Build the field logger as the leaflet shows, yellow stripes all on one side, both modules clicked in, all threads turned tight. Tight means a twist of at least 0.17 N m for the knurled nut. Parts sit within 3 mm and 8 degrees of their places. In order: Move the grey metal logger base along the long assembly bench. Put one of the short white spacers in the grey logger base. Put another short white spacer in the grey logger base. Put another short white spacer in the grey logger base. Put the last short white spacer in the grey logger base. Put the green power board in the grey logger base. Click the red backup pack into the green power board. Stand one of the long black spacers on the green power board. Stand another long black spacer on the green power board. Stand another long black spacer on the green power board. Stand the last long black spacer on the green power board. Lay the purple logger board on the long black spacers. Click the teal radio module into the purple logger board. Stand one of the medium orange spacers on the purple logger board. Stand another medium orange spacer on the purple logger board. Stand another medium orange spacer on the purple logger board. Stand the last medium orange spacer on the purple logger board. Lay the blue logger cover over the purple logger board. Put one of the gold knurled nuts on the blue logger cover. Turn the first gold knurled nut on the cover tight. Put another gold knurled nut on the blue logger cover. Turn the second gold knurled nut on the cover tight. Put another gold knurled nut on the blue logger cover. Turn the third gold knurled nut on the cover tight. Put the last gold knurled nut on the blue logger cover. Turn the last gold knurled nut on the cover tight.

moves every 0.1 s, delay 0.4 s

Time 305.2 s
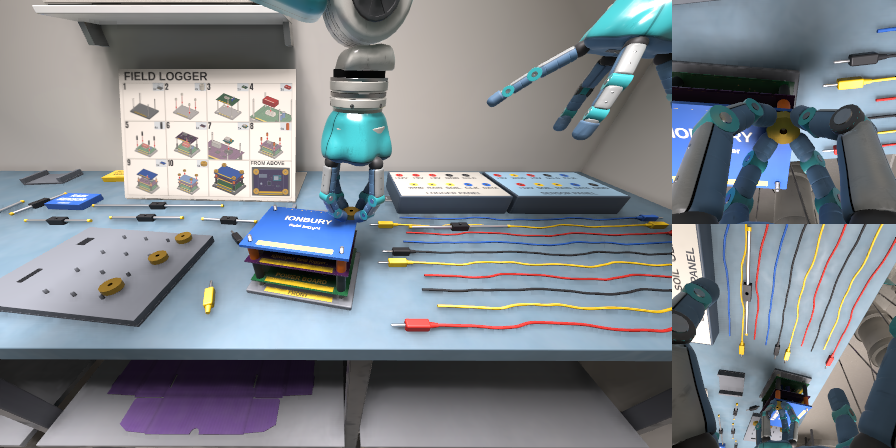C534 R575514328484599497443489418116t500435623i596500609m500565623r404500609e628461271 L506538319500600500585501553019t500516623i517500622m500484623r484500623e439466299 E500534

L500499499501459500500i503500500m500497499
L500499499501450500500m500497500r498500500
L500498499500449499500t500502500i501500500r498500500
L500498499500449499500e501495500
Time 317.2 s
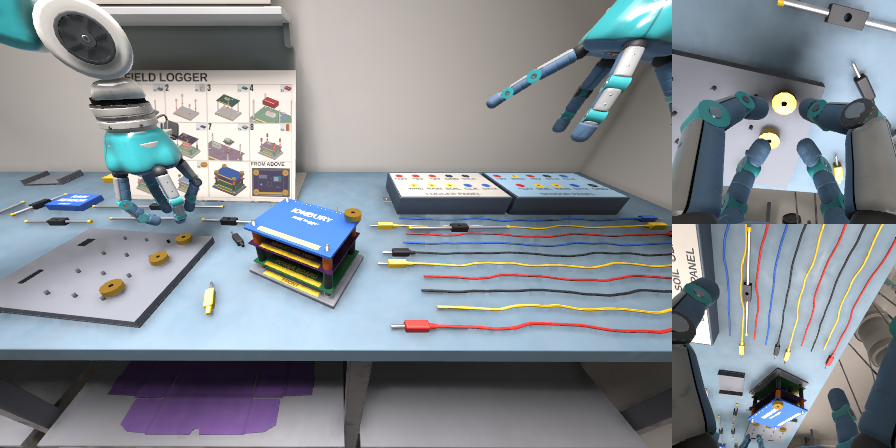C534 R575514328484599497443489418116t500435623i596500609m500565623r404500609e628461271 L434545329500600500563500578035t500524623i524500623m500476623r476500623e384464284 E500534

L500519498e504509503
L500517499e504508503
L500511499t500496500i495500500m500505500r504500500e503506502
L500505499t500491500i491500500m500509500r508500500
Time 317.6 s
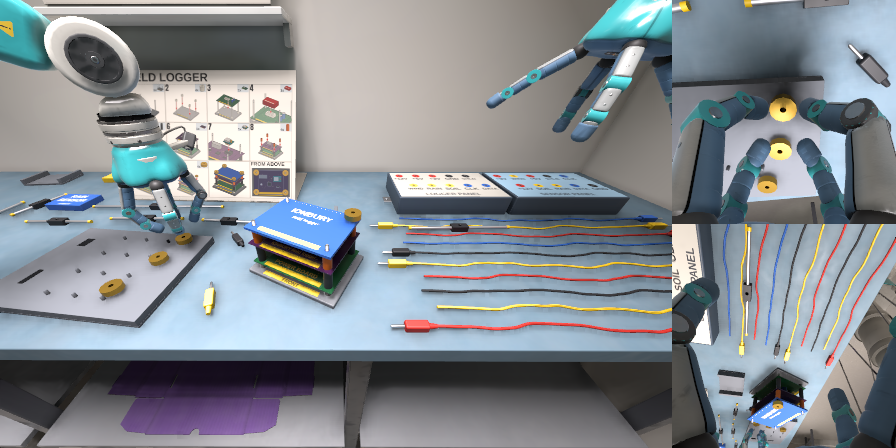C534 R575514328484599497443489418116t500435623i596500609m500565623r404500609e628461271 L434550329500600500582500557035t500524623i524500623m500476623r476500623e385466284 E500534

Lt500496499i493500498m500507498r506500498
Lt500498500i497500500m500503500r502500500
Lt500499500m500501500r504500500
Lt500496499i495500498m500505498r504500499
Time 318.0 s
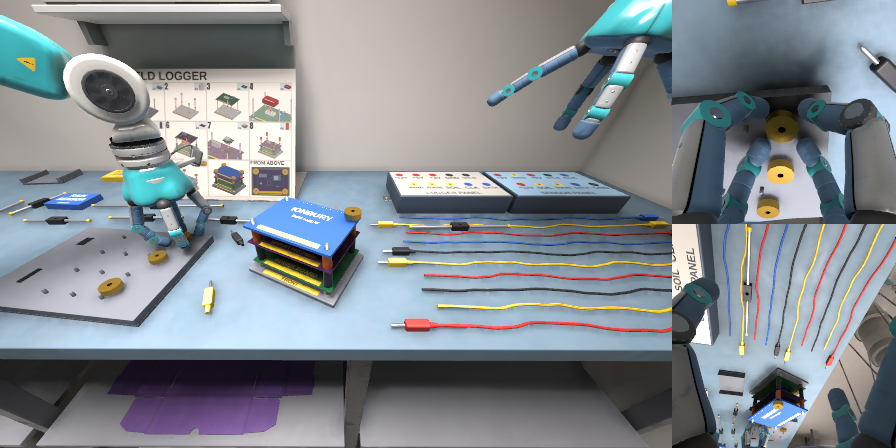C534 R575514328484599498443489418116t500435623i596500609m500565623r404500609e628462271 L434556328500600500583500556032t500522623i523500623m500477624r477500623e386470285 E500534

Lt500491496i487500494m500513494r512500495
L500499499t500488494i482500491m500518491r515500492
Lt500491496i486500494m500514494r512500494
Lt500492496i487500494m500513494
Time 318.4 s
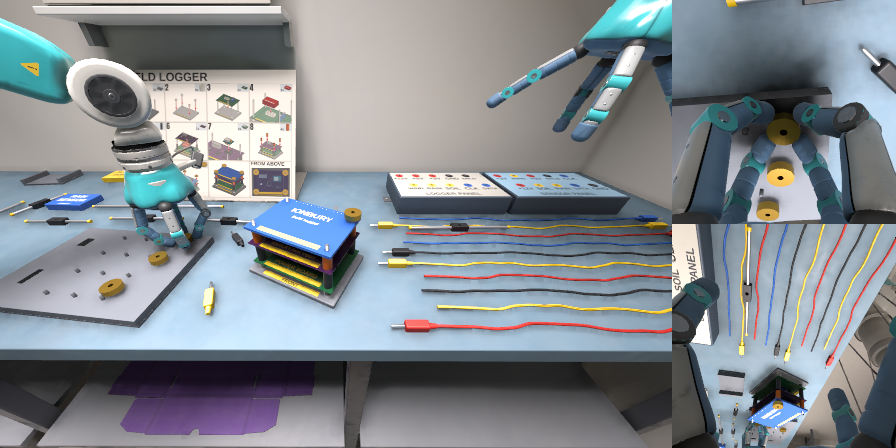C534 R575514328484599497443489418116t500435623i596500609m500565623r404500609e628461271 L434557328500600500583500556024t500518623i519500623m500481624r482500623e386470285 E500534

hold
hold
L500486499
L500473499
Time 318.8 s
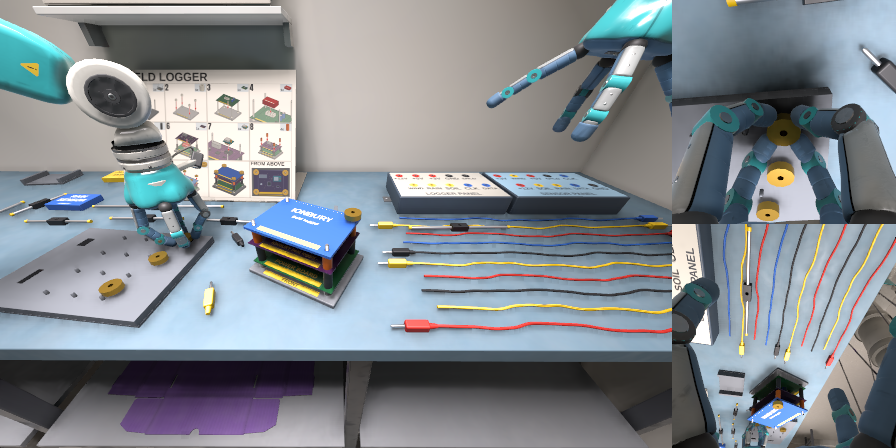C534 R575514328484599497443489418116t500435623i596500609m500565623r404500609e628461271 L434557328500600500583500556020t500516622i517500622m500483623r484500622e386470285 E500534

L500461500
L502454499500499500500
L508456497500493500500
L515464495500484500500
L519476494500470500500
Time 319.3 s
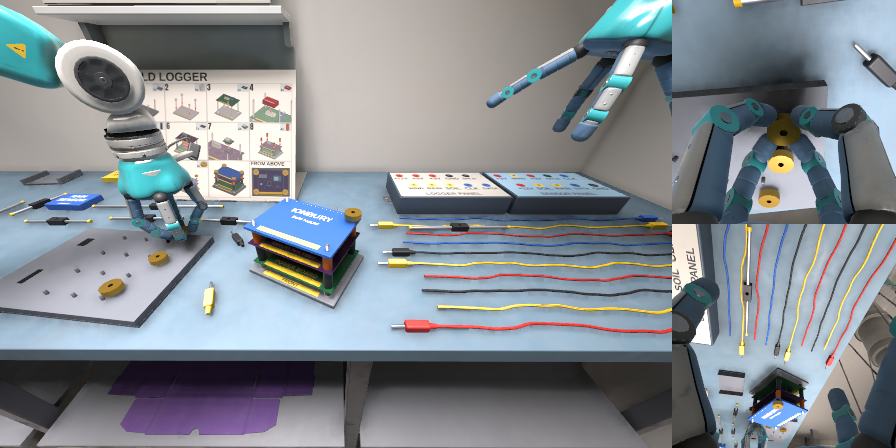C534 R575514328484599497443489418116t500435623i596500609m500565623r404500609e628461271 L434551328500600500583500556020t500516622i517500623m500483623r484500622e385467285 E500534

L521486494500459500500e512491507
L523493492500454500500r512500494e514492508
L525496492500453500500t500490495i485500492m500515492r514500492
L526498491500453500500t500489494i483500491m500517491r516500491
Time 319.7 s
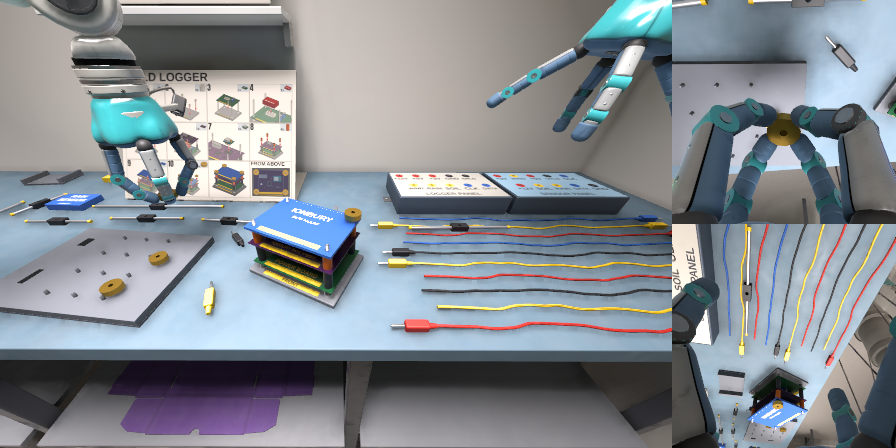C534 R575514328484599497443489418116t500435623i596500609m500565623r404500609e628461271 L438534327500600500575500566020t500516622i517500623m500483623r484500622e384458283 E500534

L526499491500453500500t500488494i482500490m500518490
L527499491500453500500
L527499491501453500500
L527499491501453500500e522494509
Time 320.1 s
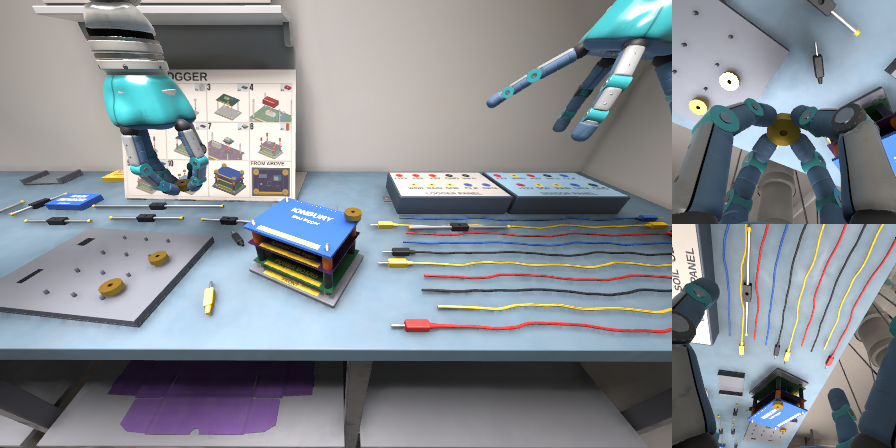C534 R575514328484599497443489418116t500435623i596500609m500565623r404500609e628461271 L448530324500600500519500598019t500516622i517500622m500483623r484500622e390454287 E500534

L527498491500452500500
L526498491500453500500
L524499492500457500500
L519503494500467500500
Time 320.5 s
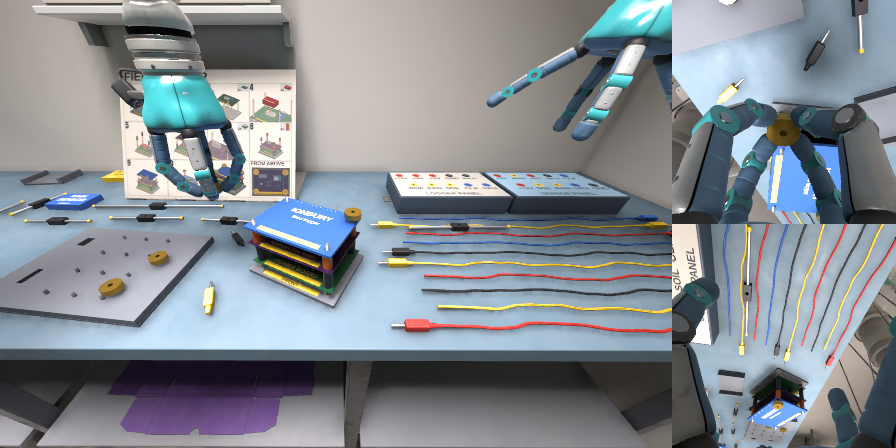C534 R575514328484599497443489418116t500435623i596500609m500565623r404500609e628461271 L460530321500600500450500587019t500516622i516500622m500484622r484500622e398454291 E500534

L512506496501479500500
L505504497501490500500t500493496i488500494m499512494r510500495
hold
hold
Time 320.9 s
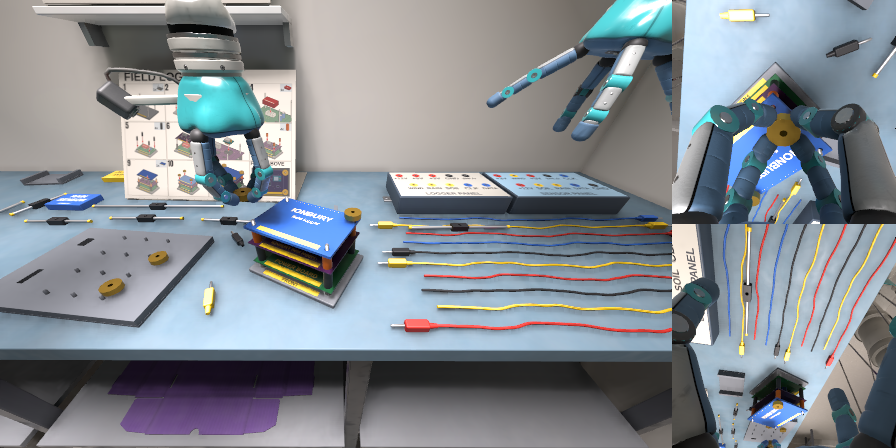C534 R575514328484599497443489418116t500435623i596500609m500565623r404500609e628461271 L471530317500600500406500535019t500516622i516500622m500484622r484500622e407452294 E500534

hold
hold
L497503498
L494507496
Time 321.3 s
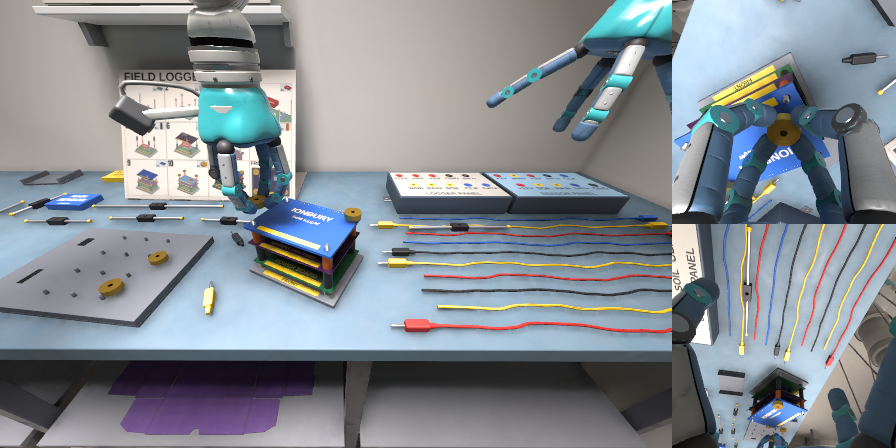C534 R575514328484599497443489418116t500435623i596500609m500565623r404500609e628461271 L474532316500600500401500516019t500516622i517500622m500484622r484500622e410453295 E500534

L494508496
L496508497
L498507498500499500500
L500506499
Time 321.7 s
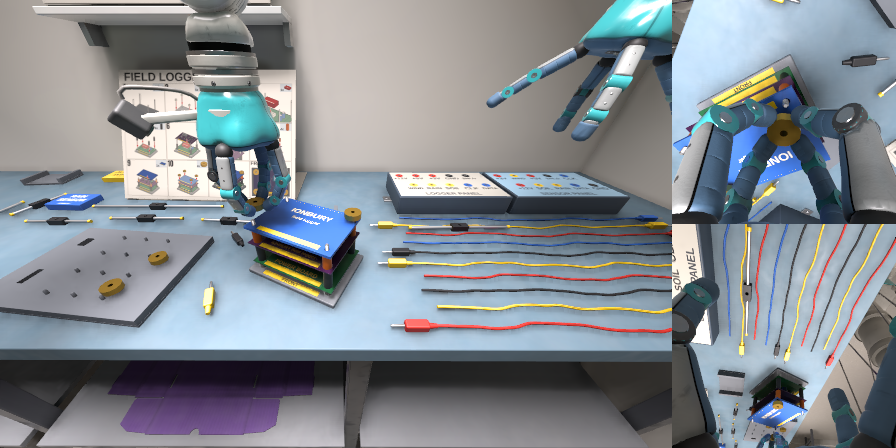C534 R575514328484599497443489418116t500435623i596500609m500565623r404500609e628461271 L473534316500600500401500516019t500516622i517500622m500484622r484500622e410453295 E500534

L500503500
L500500499
Lt500491496i486501494m499513494r513501494
Lt500492497i489501495m499511495r511501495
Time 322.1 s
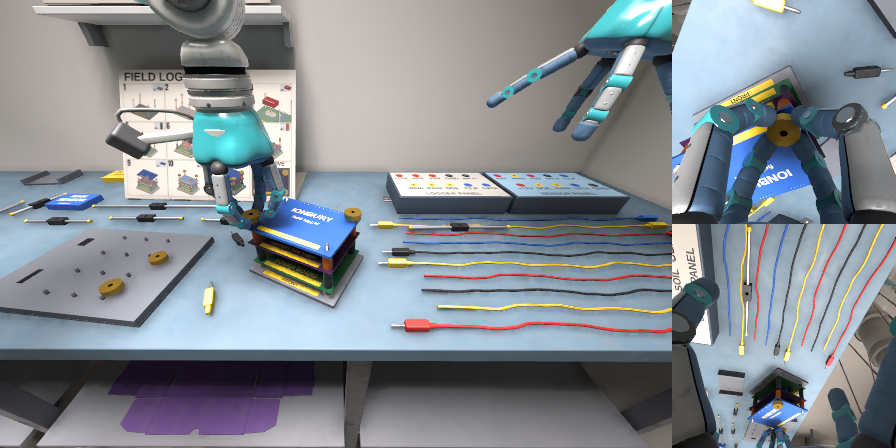C534 R575514328484599497443489418116t500435623i596500609m500565623r404500609e628461271 L472537315500600500401500515019t500516622i516500622m500484622r484500622e409455295 E500534

L500500499500504500500t500490495i486501493m499514493r514501493
L500500499500525500500t500489495i484501492m499516492r516501492
L500500499499547500500t500488494i483501491m499517491r517501491
L500500499499557500500i483501491m499517491r516501491
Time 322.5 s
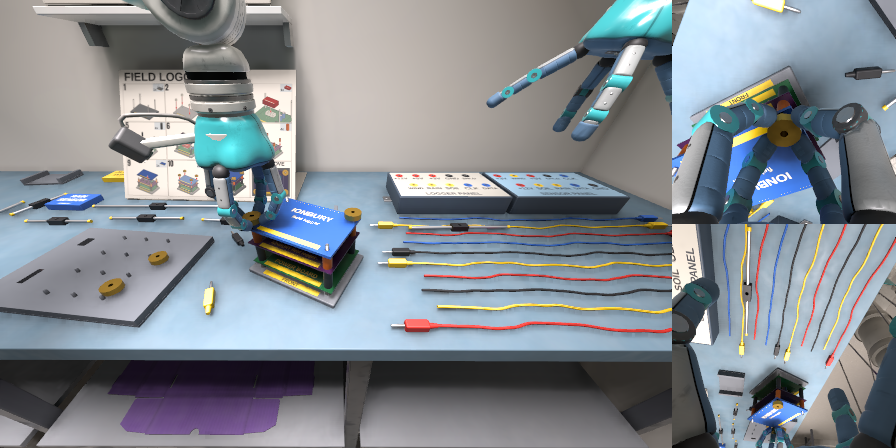C534 R575514328484599497443489418116t500435623i596500609m500565623r404500609e628461271 L472538315500600500401500515019t500516622i516500622m500484622r484500622e409456295 E500534

L500500499500559500500i483501491m499517491r516501491e499502500
L500500499500559500500i483501491m499517491r516501492
L500500499500559500500i483501491m499517491r516501492
L500500499500559500500i483501491m499517491r516501492
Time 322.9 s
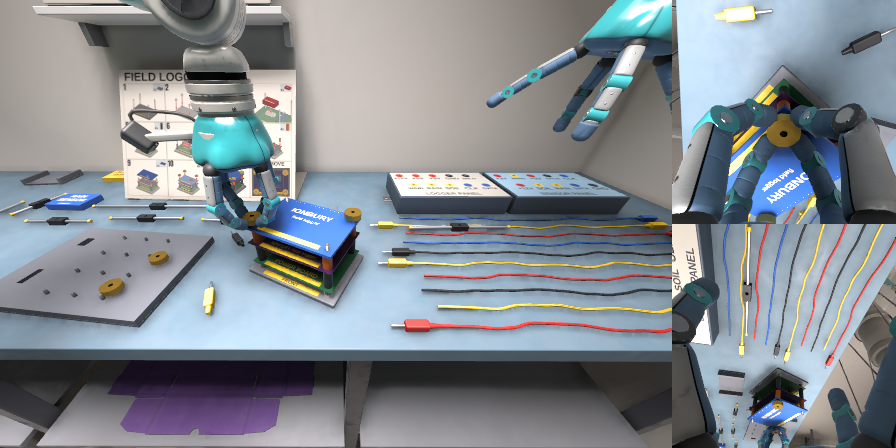C534 R575514328484599497443489418116t500435623i596500609m500565623r404500609e628461271 L472538315500600500419500558019t500516622i516500622m500484622r484500622e408457295 E500534

L500500499500559500500i483501491m499517491r516501492
L500500499499559500500i483501491m499517491r516501492
L500500499499559500500i483501491m499517491r516501492e500499500
L500500499500559500500i483501491m499517491r516501492
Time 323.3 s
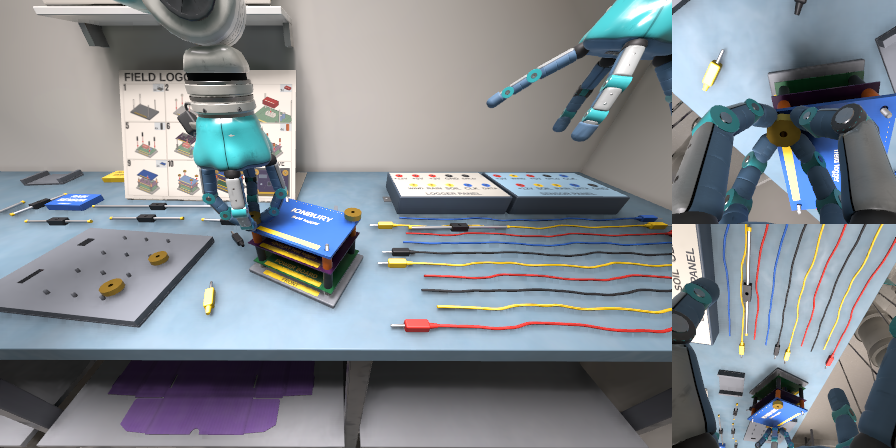C534 R575514328484599497443489418116t500435623i596500609m500565623r404500609e628461271 L472538315500600500494500600019t500516622i516500622m500484622r484500622e408458295 E500534

L500500499500559500500i483501491m498517491r516501491
L500500499500559500500i483501491m498517491r516501491
L500500499500559500500i483501491m498517491r516501491
L500500499500559500500i483501491m498517491r516501492
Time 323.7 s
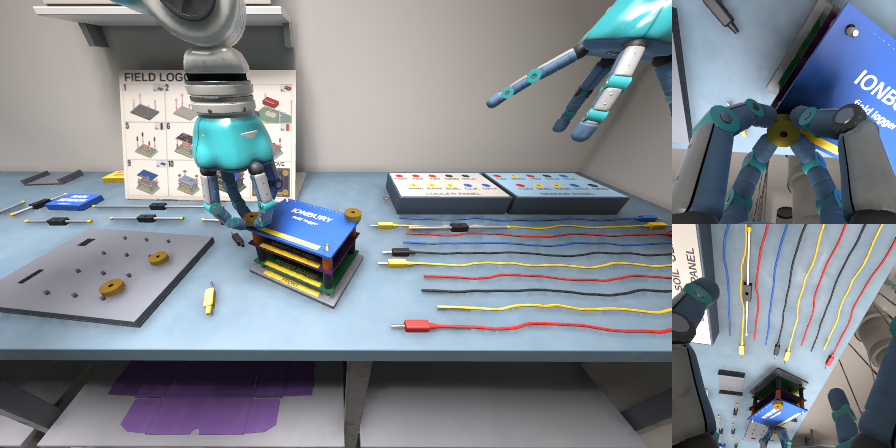C534 R575514328484599497443489418116t500435623i596500609m500565623r404500609e628462271 L472538315500600500573500568019t500516622i516500622m500484622r484500622e408459295 E500534

L501500499499558500500i483501491m498517491r516501492
L501500499499558500500i483501491m498517491r516501492
L501500499500559500500i483501491m498517491r516501491
L500500499500559500500i484501491m498517491r516501491e500500500
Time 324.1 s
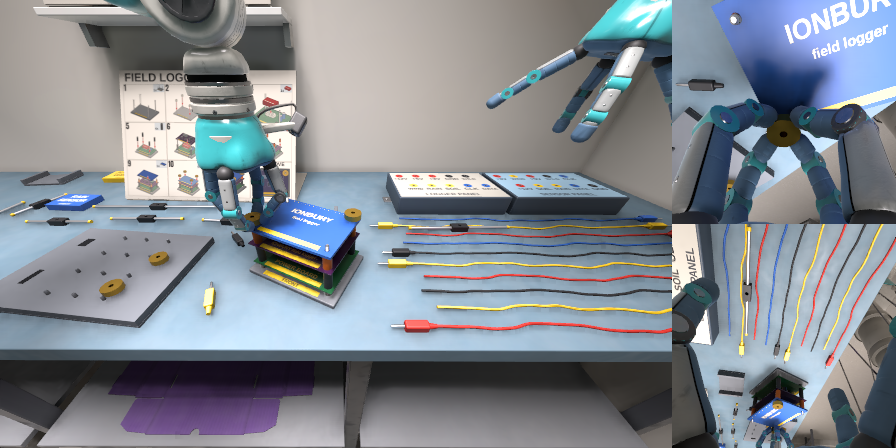C534 R575515328484599497443489418116t500435623i596500609m500565623r404500609e628462271 L472538315500600500599500486019t500516622i516500622m500484622r484500622e407460295 E500534

L501500499500559500500i484501491m498517491r516501491
L501500499499558500500i483501491m498517491r516501491
L501500499499558500500i484501492m498517491r517501491
L501500499500559500500i484501492m498517491r516501491
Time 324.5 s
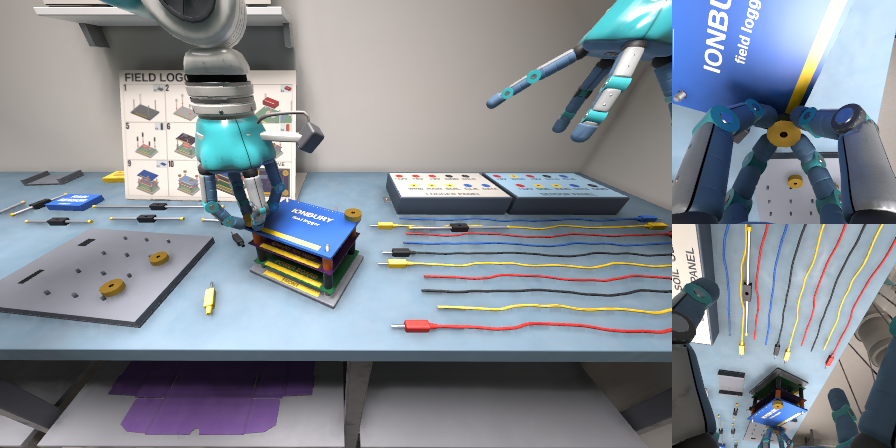C534 R575515328484599497443489418116t500435623i596500609m500565623r404500609e628461271 L472539315500600500552500415018t500516622i516500622m500484622r484500622e407461295 E500534

L501500499500559500500t500491496i488501494m498513494r513501494
L501500499500559500500t500497498i496500498m499505498r504500498
L501500499500555500500t500501500i501500500m500499500r499500500e501498500
L501500499500534500500t500502500i502500500m500498500r498500500
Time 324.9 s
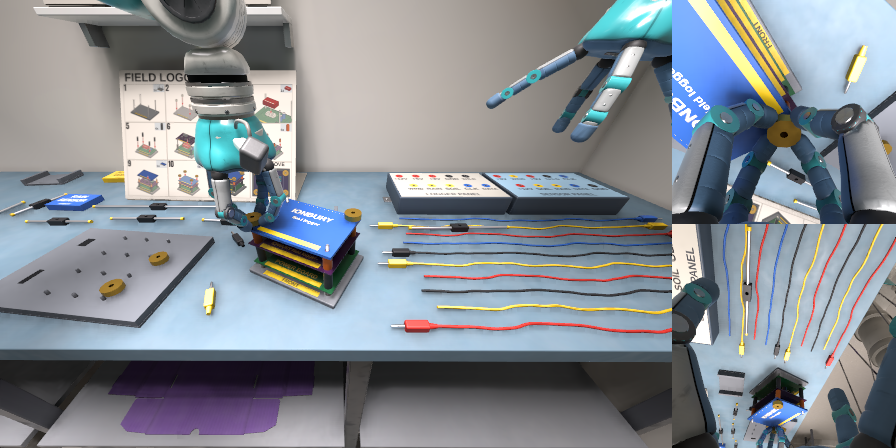C534 R575515328484599497443489418116t500435623i596500609m500565623r404500609e628462271 L472539315500600500468500405018t500516622i516500622m500484622r484500622e407461295 E500534

L501499499500507500500t500503500i503500500m500497500r497500500
L500498499500479500500m500497500
L500499499500457500500
L500499499500447500500m500498500
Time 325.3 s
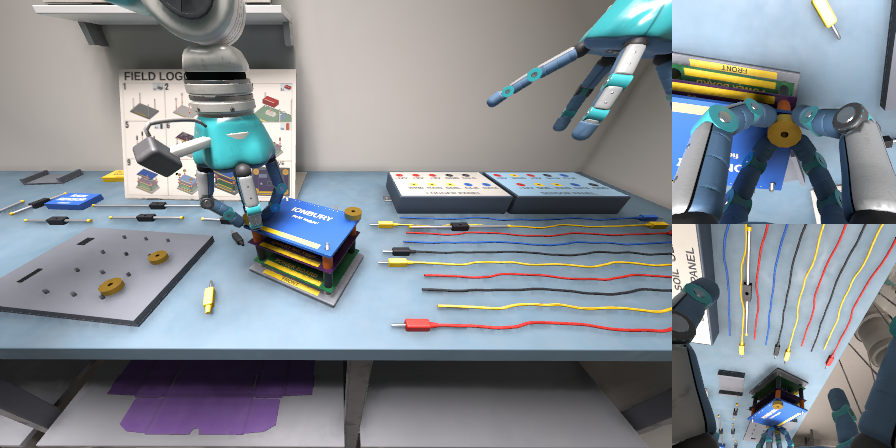C534 R575514328484599497443489418116t500435623i596500609m500565623r404500609e628461271 L472538315500600500409500459021t500517622i517500622m500483622r482500622e407460295 E500534

L500498499500445500500i501500500
L500498499500445500500t500501500i502500500m500498500r499500500
L500498500500445500500t500502501i502500501m500498501r498500501e500497500
L500498499501445500500i502500501
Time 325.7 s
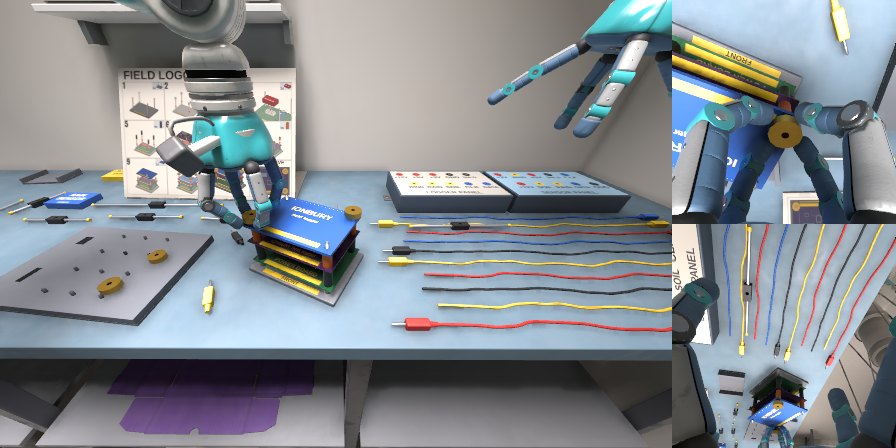C534 R575513328484599498443489418116t500435623i596500609m500565623r404500609e628461271 L472538315500600500433500426026t500520622i519500622m500480622r480500622e407460295 E500534

L500499499501444500500t500502501i502500501r498500501
L500499499500444500500
L500498500500445500500e501497500
L500498499501445500500
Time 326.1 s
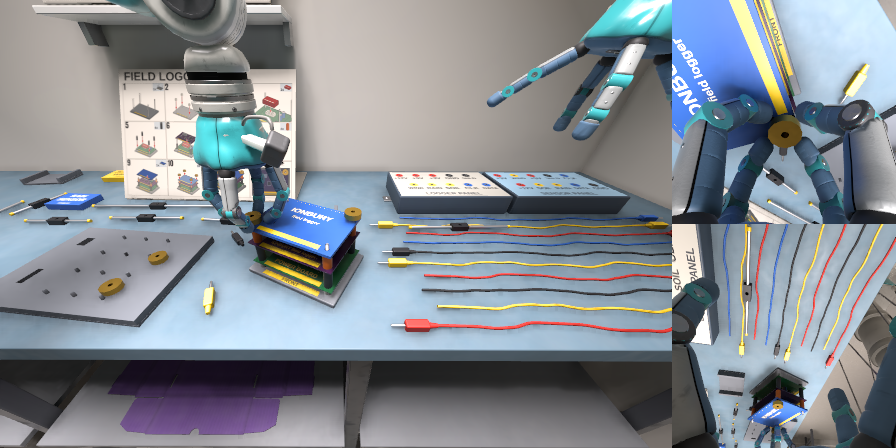C534 R575514328484599497443489418116t500435623i596500609m500565623r404500609e628462271 L472538315500600500510500400029t500521623i521500622m500478623r479500622e407461295 E500534

L500498498501445500500
L500498499500444500500
L500498500500444500500
L500499499501445500500e501496500
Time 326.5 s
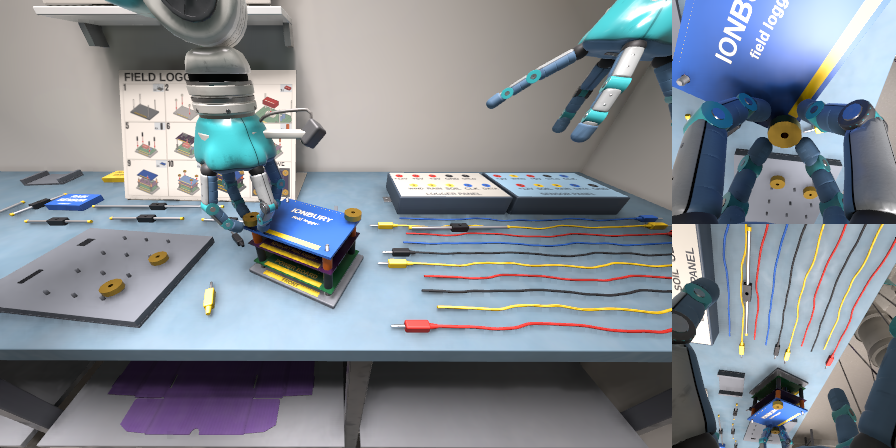C534 R575514328484599497443489418116t500435623i596500609m500565623r404500609e628461271 L472538315500600500581500441031t500522623i522500623m500478623r478500623e407460295 E500534

L500498499501445500500
L500498499500444500500
L499499499500444500500
L499499499501445500500e502496500
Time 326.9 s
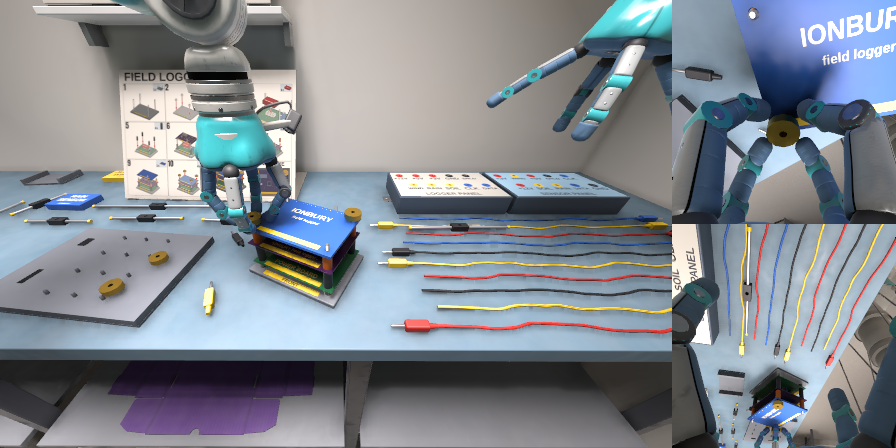C534 R575514328484599497443489418116t500435623i596500609m500565623r404500609e628461271 L472538315500600500598500522031t500522623i522500623m500478623r478500623e407460295 E500534

L500498499501445500500
L500497499500445500500
L500498499500444500500
L500499500500444500500
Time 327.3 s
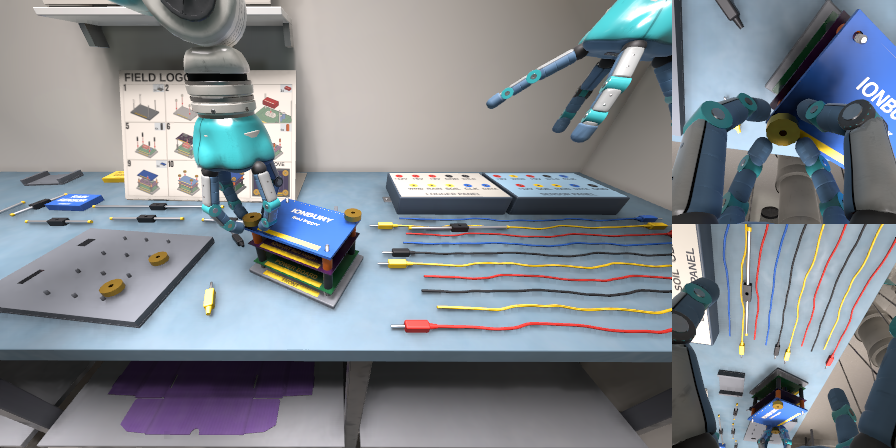C534 R575515328484599497443489418116t500435623i596500609m500565623r404500609e628461271 L472538315500600500549500587031t500522623i522500623m500478623r478500623e407459295 E500534

L501498499500445500500e502495500
L500498499501445500500
L500498499501445500500t500496500i496500500m500504500r504500500
L500499499500445500500t500495500i495500500m500505500r510500500
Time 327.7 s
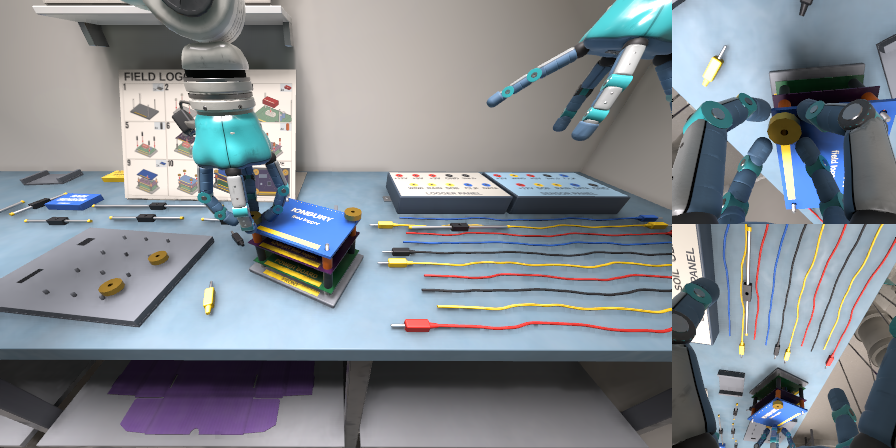C534 R575514328484599497443489418116t500435623i596500609m500565623r404500609e628461271 L472538315500600500467500594031t500522623i522500623m500478623r478500623e408457295 E500534

L500499499500448500500t500495500m500505500r505500500
L500498499500468500500t500495500i495500500m500505500r505500500
L500498499500489500500t500499500i499500500m500505500r500500499
Lt500497498i496500498m500504498r505500498
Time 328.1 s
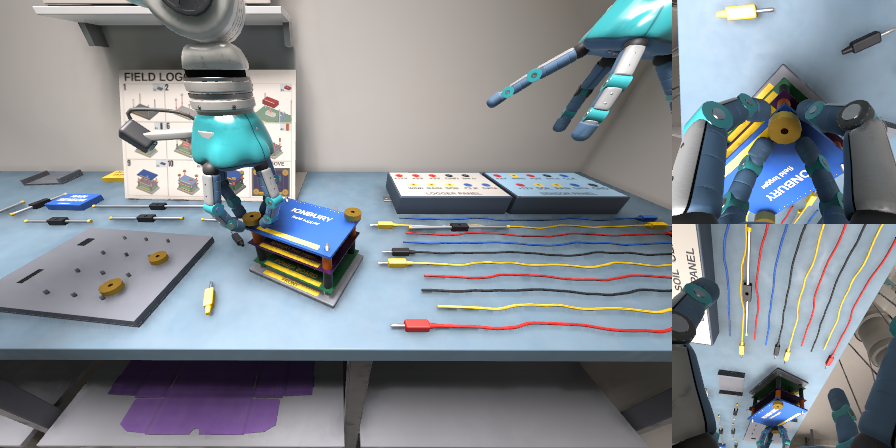C534 R575514328484599497443489418116t500435623i596500609m500565623r404500609e628461271 L472538315500600500408500539029t500521623i521500623m500479623r479500623e408456295 E500534

Lt500492496i489500495m500511495r513500494
L500499499500504500500t500489494i485500492m500514492r516500492
L500499499500523500500i486500493m500513493e501498500
L500498498500544500500r514500493
